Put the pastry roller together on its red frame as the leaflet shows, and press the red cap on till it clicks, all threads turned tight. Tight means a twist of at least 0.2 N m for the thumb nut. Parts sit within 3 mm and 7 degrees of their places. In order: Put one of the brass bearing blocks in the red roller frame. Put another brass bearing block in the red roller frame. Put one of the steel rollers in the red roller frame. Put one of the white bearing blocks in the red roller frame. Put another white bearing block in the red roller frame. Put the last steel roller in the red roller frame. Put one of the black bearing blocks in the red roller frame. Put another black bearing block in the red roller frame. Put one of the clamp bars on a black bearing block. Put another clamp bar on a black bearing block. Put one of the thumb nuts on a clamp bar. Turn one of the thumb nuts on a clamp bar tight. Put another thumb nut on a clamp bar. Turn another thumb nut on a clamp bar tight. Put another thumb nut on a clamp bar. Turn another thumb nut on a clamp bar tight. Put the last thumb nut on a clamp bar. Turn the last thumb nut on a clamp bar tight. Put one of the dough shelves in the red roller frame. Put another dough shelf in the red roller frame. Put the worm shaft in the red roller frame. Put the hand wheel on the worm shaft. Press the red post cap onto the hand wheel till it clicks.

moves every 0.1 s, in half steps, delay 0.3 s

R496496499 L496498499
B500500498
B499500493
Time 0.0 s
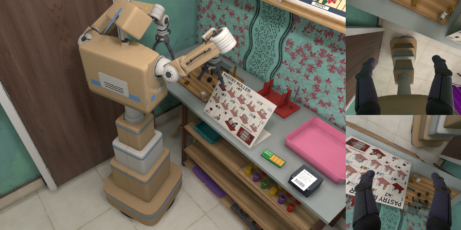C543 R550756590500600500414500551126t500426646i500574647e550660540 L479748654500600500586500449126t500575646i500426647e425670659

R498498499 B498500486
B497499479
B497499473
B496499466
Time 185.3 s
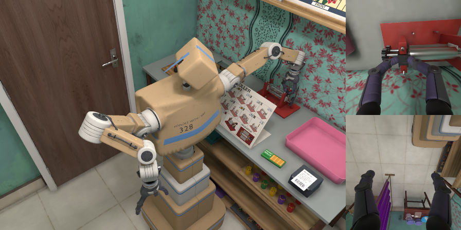C543 R473777412500600500580500560126t500426646i500574647e427681430 L680799621500600499442501581016t500516645i500484646e627709599

Lt500491497i500514495
Lt500501500i500499500
Lt500503500i500497500
Lt500504500i500496500
Lt500507500i500493500
Lt500508501
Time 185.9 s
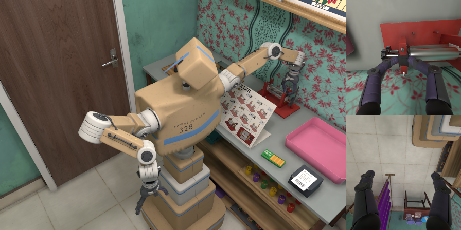C543 R473777411500600500580500560126t500426646i500574647e427681430 L680800621500600499442501581021t500519645i500481646e627710599

Lt500509501
L496494502t500507501
L498476502
L496454500t500500501
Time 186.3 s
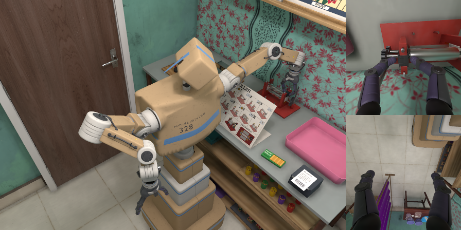C543 R473777411500600500580500560126t500426646i500574647e427681430 L680800620500600499442501581034t500526645i500475646e627710599

L490444501t500497500
L482446505500498498500t500496500i500500501
L459462511500496500500
L436482519500494500500e453458530
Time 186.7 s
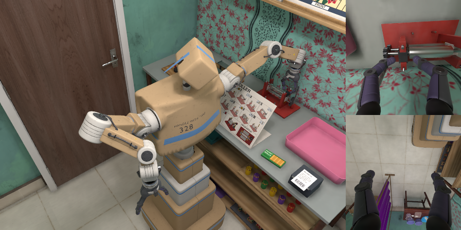C543 R473777411500600500580500560126t500426646i500574647e427681430 L680793621500600499442501581038t500529646i500475646e626705599

L409502529500490500500e434458545
L387520533500488502500
L377528536500488502500
L379530536500488502500
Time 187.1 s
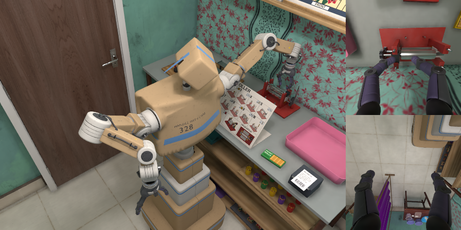C543 R473777412500600500580500560126t500426646i500574647e427681430 L670788624501600499439501579035t500526646i500474647e619698603

L375532536500486502500
L381530532500486502500
L387528531500488502500
L406522526500492502500
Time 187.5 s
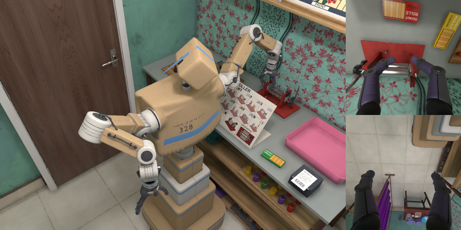C543 R473777412500600500580500560126t500426646i500574647e427681430 L644795632501600499431501573035t500526646i500474647e601692615

L430516520500494502500
L453510514500494502500
L477504506
L494498502
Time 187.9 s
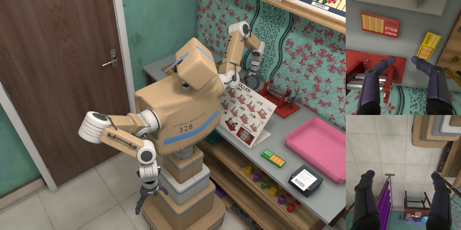C543 R473777412500600500580500560126t500426646i500574647e428681430 L622801638500600499426501567035t500526646i500474647e586691621

hold
hold
hold
hold
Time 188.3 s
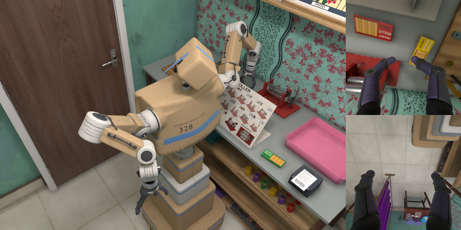C543 R473777412500600500580500560126t500426646i500574647e428681430 L618803639500600499424501566035t500526646i500474647e583691622

hold
L500498500
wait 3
B497500500
B488500500
B475500500
B463500500
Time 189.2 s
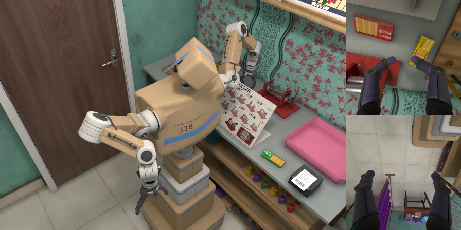C543 R473777412500600500580500560126t500426646i500574647e427681430 L618803639500600499424500566035t500526646i500474647e583691622

B453500500
B444500500
B438500500
B438500500
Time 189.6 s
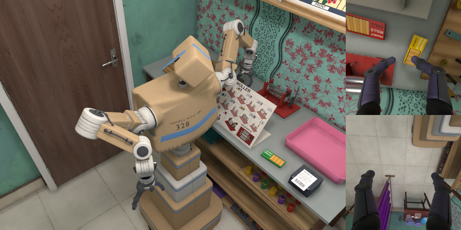C543 R466777421500600500580500560126t500426646i500574647e418681443 L611803649500600499424500566035t500526646i500474647e573691634

L500498498 B439500500
B444500500
B451500500
B462500500
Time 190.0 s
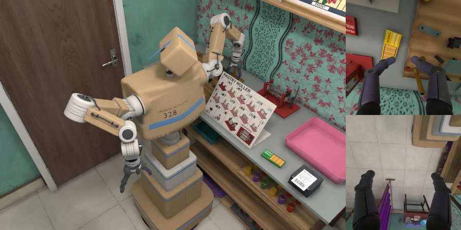C543 R452777440500600500580500560126t500426646i500574647e406681458 L597803667500600499424500566035t500526646i500474647e561691650

B474501500
B488501500
hold
hold
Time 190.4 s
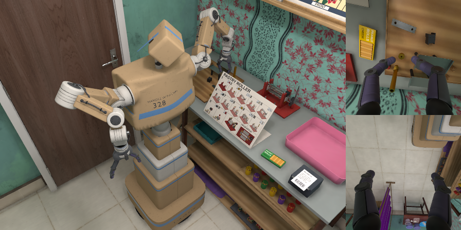C543 R438777458500600500580500560126t500426646i500574647e392681477 L583803686500600499424501566035t500526646i500474647e548691669

hold
hold
hold
hold
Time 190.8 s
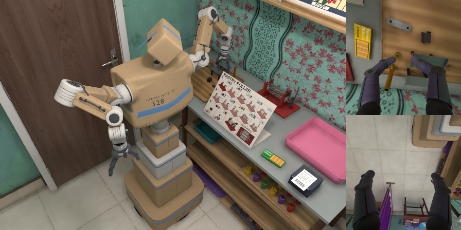C543 R438777459500600500580500560126t500426646i500574647e392681478 L583803686500600499425500566035t500526646i500474647e547691669

hold
L480504504500498500500
L457512513500496500500e484498503
L432522520500494500500e486492499
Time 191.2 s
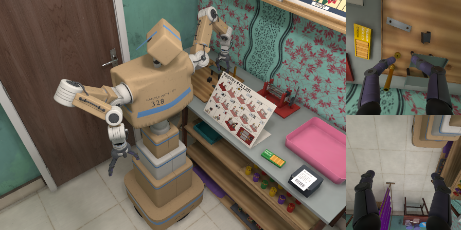C543 R437777459500600500580500560126t500426646i500574647e392681478 L583803687500600499424500566035t500526646i500474647e547691669

L420526523502492498500e492492495
L426526520502492498500e496498500
L445524516500494500500e502506504
L467524509e507512507
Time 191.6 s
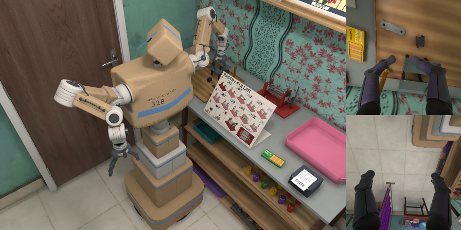C543 R437777459500600500580500560126t500426646i500574647e392681478 L572807690500600499422500563035t500526646i500474647e545691669

L484524505e509516507
L494518503502500500500e507514507
L498514502e505512506
L500510500e504508504
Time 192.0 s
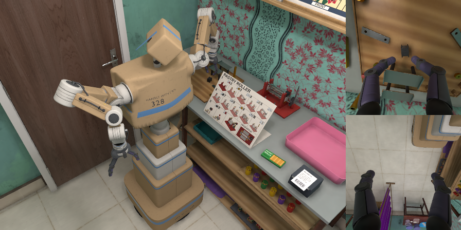C543 R437777459500600500580500560126t500426646i500574647e392681478 L562813692500600499420500560035t500526646i500474647e546693671

L498506500
hold
hold
hold
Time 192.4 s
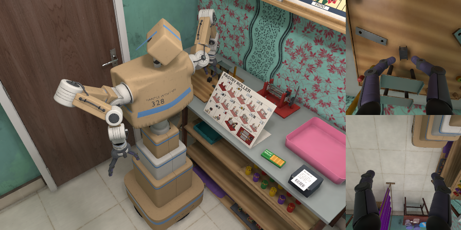C543 R437777459500600500580500560126t500426646i500574647e392681478 L562816693500600500420500560035t500526646i500474647e546695671

L500514500500496500500
L500528502500494500500
L500530502
L500524502
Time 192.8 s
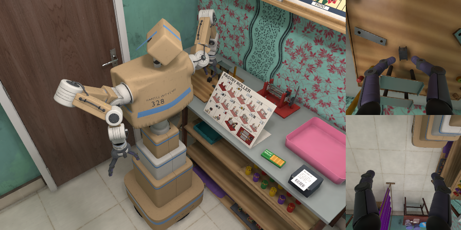C543 R437777459500600500580500560126t500426646i500574647e392681478 L562817693500600500419500559035t500526646i500474647e546696672

L498516500
L498508500
hold
L500500498
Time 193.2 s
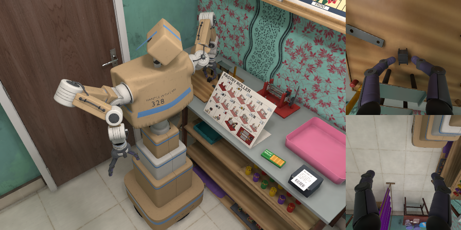C543 R437777459500600500580500560126t500426646i500574647e392681478 L562823693500600500419500558035t500526646i500474647e547700674

hold
L498498500
hold
hold
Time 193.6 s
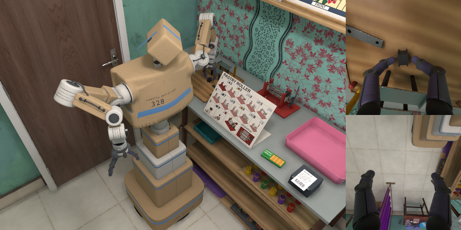C543 R437777459500600500580500560126t500426646i500574647e392681478 L562824693500600500419500558035t500526646i500474647e548702675

hold
hold
L498498502
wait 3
Lt500488500i500513500
L500496498
Lt500496499i500507498
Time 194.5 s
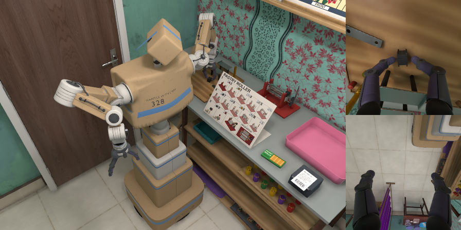C543 R437777459500600500580500560126t500426646i500574647e392681478 L562824694500600500419500558035t500526646i500474647e547702675

Lt500486493i500523489
Lt500473486i500538477
Lt500466480i500545469
hold
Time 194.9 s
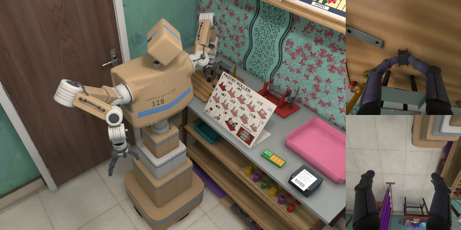C543 R437777459500600500580500560126t500426646i500574647e392681478 L562824693500600500419500558020t500519646i500482647e547702675

Li500545469
L498486500i500546468
L498466500
L502442498
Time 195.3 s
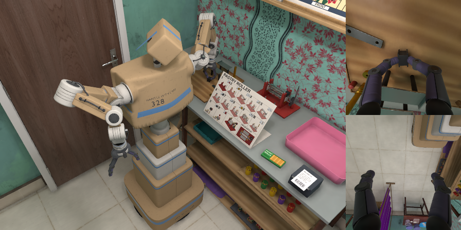C543 R437777459500600500580500560126t500426646i500574647e392681478 L562824693500600500419500558016t500516645i500483646e547702675

L506422497e503438464
L521416490498502500500e530432450
L542420481498504500500e555438438
L565438471498506500500e561456439
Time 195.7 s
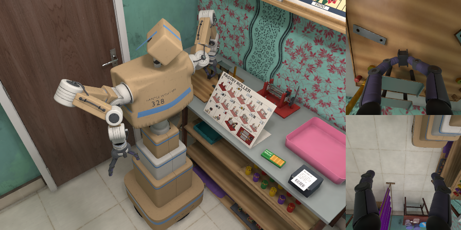C543 R437777459500600500580500560126t500426646i500574647e392681478 L562813693500600501418500558016t500516645i500484646e547692670

L590454459498508500500e552472450
L606464453498510498500e545482460
L610472453500510498500
L612476451500512500500
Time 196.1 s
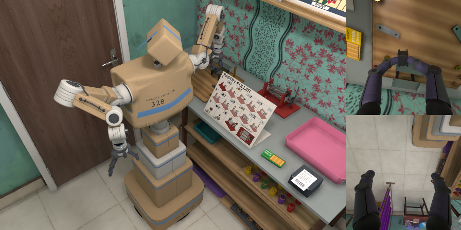C543 R437777459500600500580500560126t500426646i500574647e392681478 L573800688500600500420500561016t500516645i500484646e556683660

L612476451498512500500
L614474451498512498500
L610476453500510498500
L610474451500510498500
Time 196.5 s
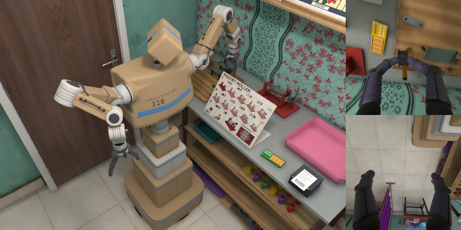C543 R437777459500600500580500560126t500426646i500574647e392681478 L597794678499600500426499567016t500516645i500484646e566681651

L610474451500510498500
L610474451500512498500
L608476453498512498500
L604476454498510498500
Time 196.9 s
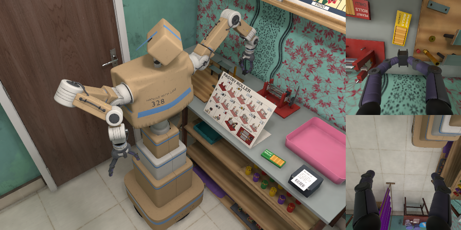C543 R438777459500600500580500560126t500426646i500574647e392681478 L622789667500600500431500573016t500516645i500483646e576684645

L598478456500510498500
L581486465500508498500
L562496473500506498500
L539508485
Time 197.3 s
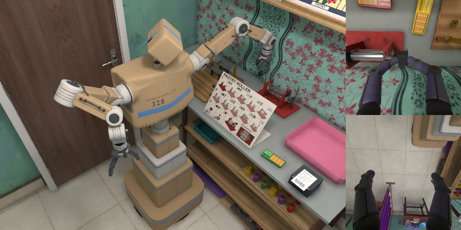C543 R438777459500600500580500560126t500426646i500574647e392681478 L648784655499600500438499579016t500516645i500483646e591696635

L517518493
L502518498
L498514502
L498510500500502498500
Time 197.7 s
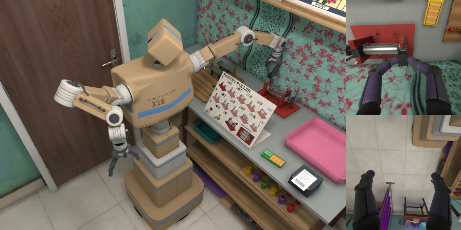C543 R438777459500600500580500560126t500426646i500574647e391681478 L658787651499600500440499580016t500516645i500483646e597705631

L498506500
L496502500
L496500502
hold
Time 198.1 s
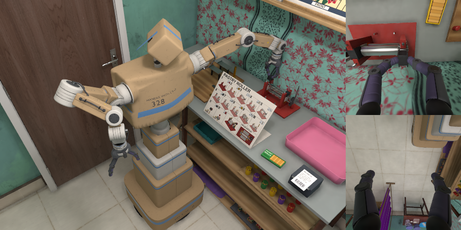C543 R438777459500600500580500560126t500426646i500574647e391681478 L658790651500600500441500581016t500516645i500483646e598707631

hold
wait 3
L494494500
hold
hold
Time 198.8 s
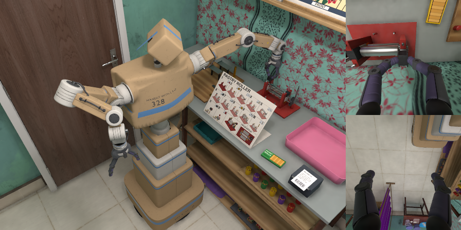C543 R438777459500600500580500560126t500426646i500574647e392681478 L658790651500600500441500581016t500516645i500483646e598707631

hold
L498502502496500498500
L496508502
L496510502496500498500
L496510500
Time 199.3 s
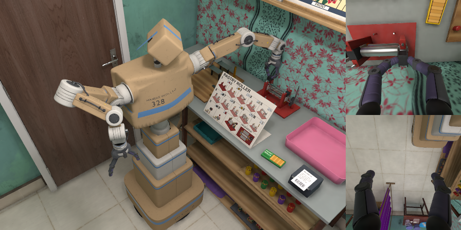C543 R438777459500600500580500560126t500426646i500574647e392681478 L658790651500600500441500581016t500516645i500483646e598706631

L496508500
L496506500
hold
hold
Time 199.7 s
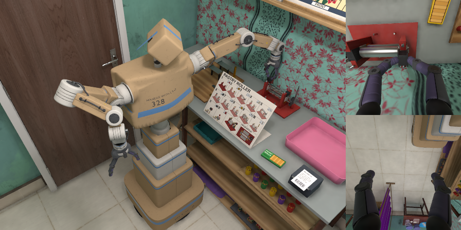C543 R438777459500600500580500560126t500426646i500574647e391681478 L658793651501600498441503581016t500516645i500483646e597708633

hold
L496508502
L496520502
L498522500
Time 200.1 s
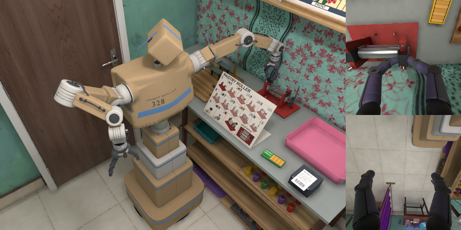C543 R438777459500600500580500560126t500426646i500574647e392681478 L658794651501600498441503581016t500516645i500483646e598708633

L498518500
L496512500
L496508500
hold
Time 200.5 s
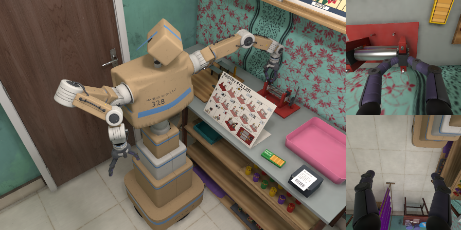C543 R438777459500600500580500560126t500426646i500574647e392681478 L658798651501600498441503581016t500516645i500483646e598711634

hold
hold
Lt500476488i500537478
Lt500491497i500514495
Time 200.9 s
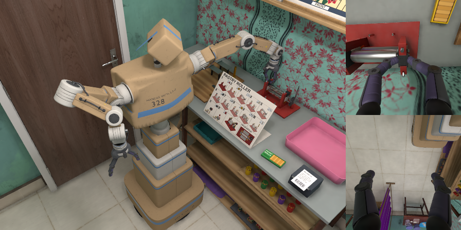C543 R437777459500600500580500560126t500426646i500574647e391681478 L658800651501600498441503581016t500516644i500483646e599712634

Lt500501500i500499500
Lt500503500i500497500
Lt500504500i500497500
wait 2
Lt500499500i500497501
L496494500t500499500
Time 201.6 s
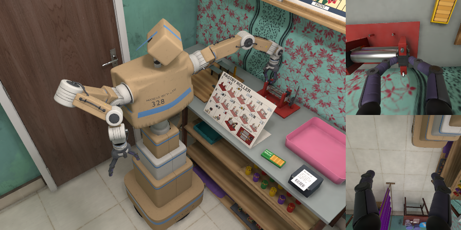C543 R438777459500600500580500560126t500426646i500574647e392681478 L658800651501600498441503581023t500520645i500481646e599712634

L496480500i500497501
L498466500i500497501
L496462502t500501500i500498500
L496464502t500503501
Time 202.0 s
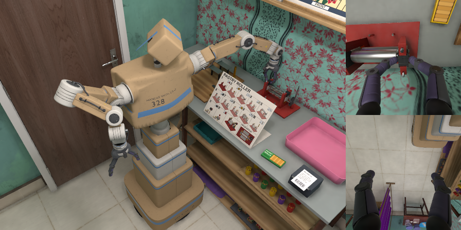C543 R438777459500600500580500560126t500426646i500574647e392681478 L658799651501600498441503581025t500520645i500479646e598711634

L496478500
Lt500503501
L498496500
hold
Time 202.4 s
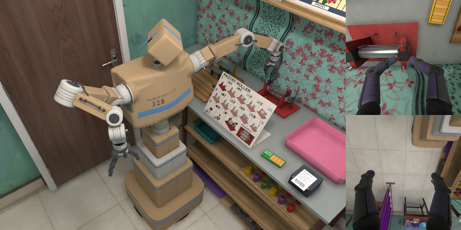C543 R437777459500600500580500560126t500426646i500574647e392681478 L658793651502600498441503581028t500522645i500477646e597708634

Li500499500
Lt500508502i500492502
Lt500522505i500476505
Lt500537503i500461502
Lt500540498i500459498
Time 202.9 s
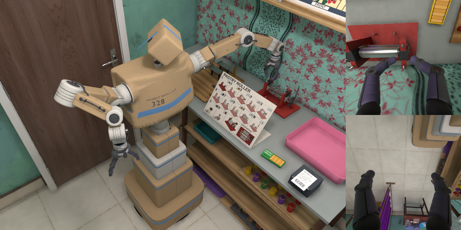C543 R438777459500600500580500560126t500426646i500574647e392681478 L658793651501600498441503581034t500526647i500475647e597708633

Lt500528495i500471495
Lt500515496
Lt500506498
hold
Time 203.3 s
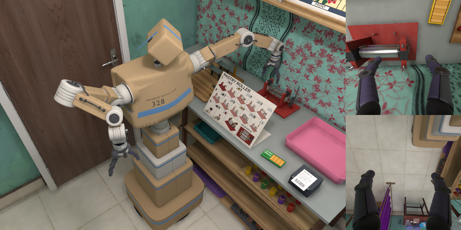C543 R438777459500600500580500560126t500426646i500574647e392681478 L658793651501600498441503581122t500570648i500431648e597708633

Lt500499500
L492496501500502500500t500494500i500506500
L473498506500514500500t500487500i500513500
L449500512500528498500t500488500i500512500
